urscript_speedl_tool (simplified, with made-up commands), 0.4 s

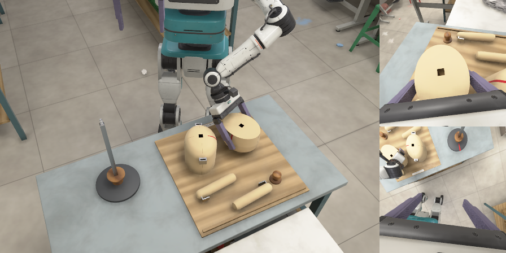R -161 650 1030, 0 100 0, -100 0 8, 128. L 204 1009 846, 47 79 -41, -66 0 -76, 121. Base. Camera 1078, 0 75 66, 100 0 0

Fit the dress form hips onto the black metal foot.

right: speedl(in_tool([0.000, 0.000, 0.000, 0.00, 0.00, 0.00]), a=5)
right: rq_move(0)
left: speedl(in_tool([0.038, 0.000, -0.049, 0.00, 0.00, 0.00]), a=5)
left: rq_move(34)
set_base([0.000, 0.000, 0.000])
